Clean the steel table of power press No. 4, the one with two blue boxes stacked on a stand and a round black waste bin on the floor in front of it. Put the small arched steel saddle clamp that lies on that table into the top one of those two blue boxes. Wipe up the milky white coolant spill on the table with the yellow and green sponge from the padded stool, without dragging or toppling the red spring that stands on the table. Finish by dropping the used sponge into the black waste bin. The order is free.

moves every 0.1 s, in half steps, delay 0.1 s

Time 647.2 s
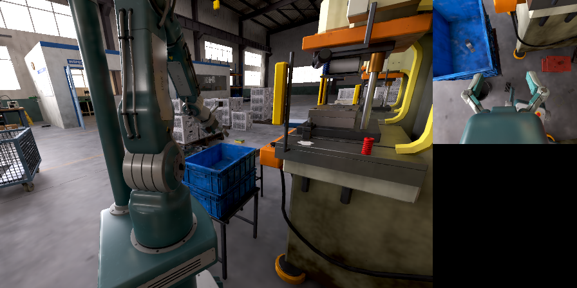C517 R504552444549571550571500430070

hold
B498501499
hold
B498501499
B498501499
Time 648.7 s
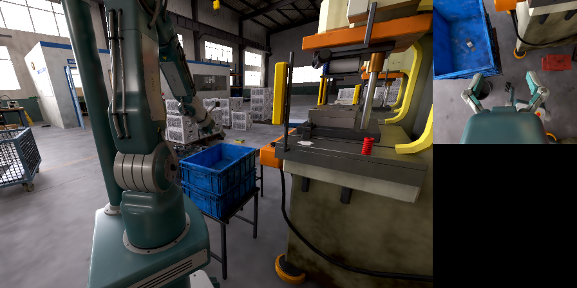C517 R501552444550571550570500429070

B496502498
B495503498
B495503498
B495503498
B495503498
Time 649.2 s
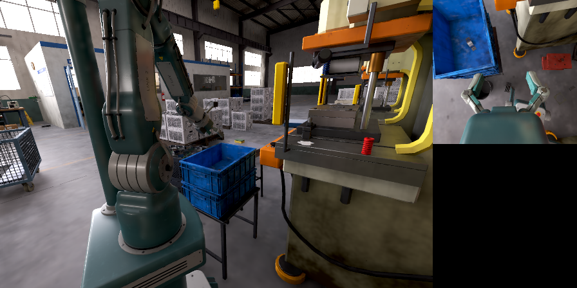C517 R498552443551571549570500428070

B495503498
B495503498
B496503498
B496503498
B496503498
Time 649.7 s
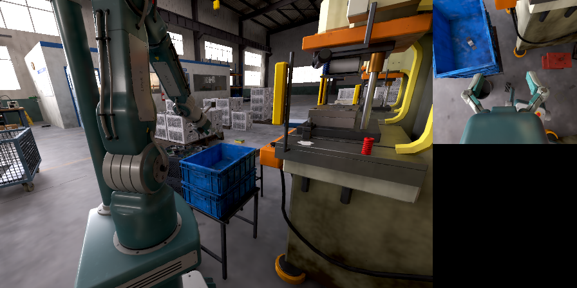C517 R496552443551571549569500428070

B495503498
B495503498
B496503498
B497503498
B497502498
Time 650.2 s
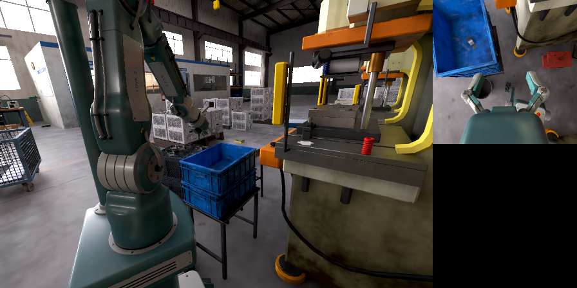C517 R494552443551571548569500427070

B497502499
B497502499
B497502498
B497502498
B497501499
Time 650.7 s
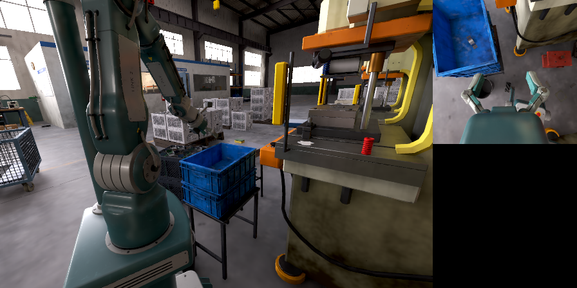C517 R493552443552571548568500427070

B498501499
B498501499
B498501499
B498501500
hold
